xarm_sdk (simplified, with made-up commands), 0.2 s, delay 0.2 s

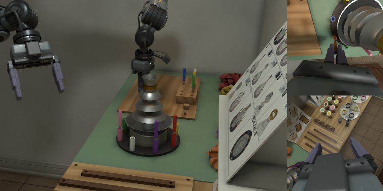R 371 -336 1197, 56 -32 -77, -50 -87 0, 94. L 337 222 1008, 0 0 -100, 9 -100 0, 12. Camera 1033 -952 1561, -47 79 -39, 86 52 2
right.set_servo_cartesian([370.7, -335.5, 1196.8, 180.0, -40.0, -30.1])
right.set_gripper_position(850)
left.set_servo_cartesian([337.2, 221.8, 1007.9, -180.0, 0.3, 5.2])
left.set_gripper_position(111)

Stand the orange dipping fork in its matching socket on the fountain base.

right.set_servo_cartesian([370.7, -335.7, 1196.8, 180.0, -40.1, -30.1])
left.set_servo_cartesian([336.8, 221.7, 1002.2, -180.0, 0.3, 5.2])
left.set_gripper_position(3)
